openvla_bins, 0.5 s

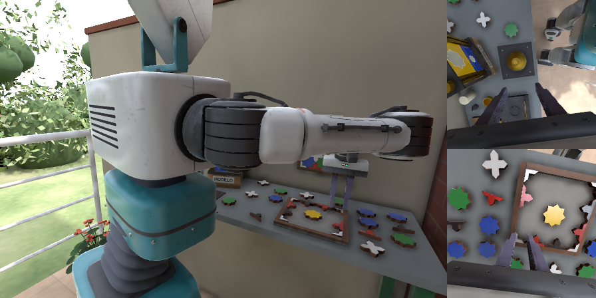R 401 192 745, 0 97 26, -88 -12 45, 28. L -153 5 873, -2 98 22, -48 18 -86, 70. Base. Camera 390, 2 -98 -22

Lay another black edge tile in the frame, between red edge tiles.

206 136 93 145 115 117 56 128 128 128 128 128 128 139 128 128 128
